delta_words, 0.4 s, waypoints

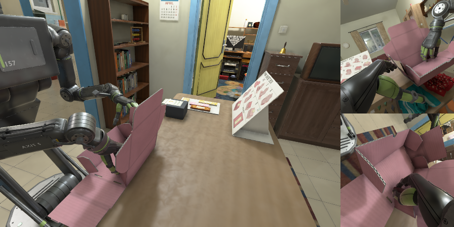R -152 444 410, 27 92 -27, 23 21 95, 15, tips 25 55 118, 20 65 125, 4 104 125, -12 107 121, -28 104 102. L -178 403 701, 31 79 -53, -73 55 39, 96, tips 56 13 116, 20 -105 124, 4 -106 125, -13 -107 122, -28 -104 102. Base. Camera 1240, 2 45 89, 100 -5 0

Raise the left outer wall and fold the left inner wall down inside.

R left 2 down 11 near 2 tipnear 1 cw 1 tipleft 1 close 14t495519488i500481493m500504501r500500500l500500500 L right 14 up 9 near 56 tipaway 11 ccw 8 tipright 8i501499500m500500500r500500500 B501500500
